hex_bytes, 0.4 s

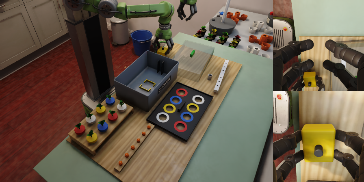R 137 719 1069, 0 100 0, 87 0 -50, 44, tips 18 -29 146, 18 30 146, -18 30 146, -18 -30 146. L 288 586 1220, 0 100 0, 80 0 -60, 17, tips 18 17 145, 18 -15 144, -18 -15 144, -18 15 144. Base. Camera 774, -2 71 71, 100 3 0

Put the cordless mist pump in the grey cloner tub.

808804437800800800C4C8007E680C80081A80D80082D8188007E680D800800800800800800C8580088582C80074B83F80074B83F8008A883F800800800
